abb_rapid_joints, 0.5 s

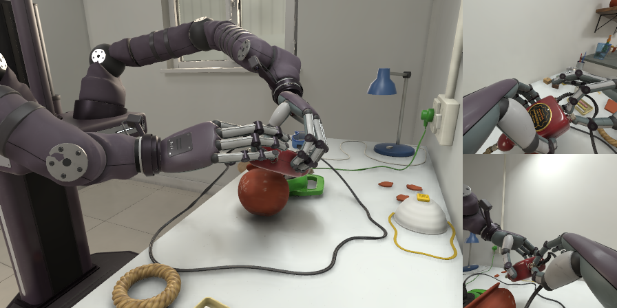R joints 48 60 41 90 90 34 -129, 713 -126 167, 42 75 -51, 78 -2 62, 39, tips 19 45 137, 24 66 141, 4 131 139, -14 128 132, -32 121 112. L joints 16 70 51 73 -46 25 21, 758 -73 158, -18 -60 -78, -93 35 -6, 69, tips 16 -1 140, 20 -85 140, 4 -84 140, -13 -81 136, -28 -81 121. Torso joints 528. Camera 933 -600 341, -44 85 -30, 89 45 -3
T_ROB_R: MoveAbsJ [47.7,59.6,40.8,90.0,90.1,33.6,-128.6], vmax, fine, tool0;
T_ROB_R: g_MoveTo 38.8;
T_ROB_R: Set_thumb [19.4,44.7,137.3];
T_ROB_R: Set_index [24.3,65.6,140.9];
T_ROB_R: Set_middle [3.8,131.5,139.1];
T_ROB_R: Set_ring [-14.1,128.4,132.4];
T_ROB_R: Set_little [-31.8,120.9,111.9];
T_ROB_L: MoveAbsJ [16.1,69.6,51.1,72.9,-46.4,24.9,20.8], vmax, fine, tool0;
T_ROB_L: g_MoveTo 68.7;
T_ROB_L: Set_thumb [15.5,-0.7,139.9];
T_ROB_L: Set_index [20.5,-85.0,140.4];
T_ROB_L: Set_middle [3.6,-83.8,140.4];
T_ROB_L: Set_ring [-12.8,-81.2,135.5];
T_ROB_L: Set_little [-27.8,-80.7,120.6];
Set_torso [528.1];

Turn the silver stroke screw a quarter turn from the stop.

T_ROB_R: MoveAbsJ [46.9,61.2,40.1,86.8,84.5,38.8,-129.3], vmax, fine, tool0;
T_ROB_R: g_MoveTo 23.4;
T_ROB_R: Set_thumb [20.9,55.2,133.1];
T_ROB_R: Set_index [22.2,54.5,138.2];
T_ROB_R: Set_middle [3.8,130.8,139.1];
T_ROB_R: Set_ring [-13.7,127.7,132.2];
T_ROB_R: Set_little [-31.7,120.4,112.4];
T_ROB_L: MoveAbsJ [16.1,69.4,51.1,72.9,-46.5,25.0,20.7], vmax, fine, tool0;
T_ROB_L: g_MoveTo 53.8;
T_ROB_L: Set_thumb [16.4,-28.3,137.0];
T_ROB_L: Set_index [20.8,-68.2,138.4];
T_ROB_L: Set_middle [4.1,-74.2,138.3];
T_ROB_L: Set_ring [-12.4,-78.5,135.4];
T_ROB_L: Set_little [-28.0,-80.9,120.7];
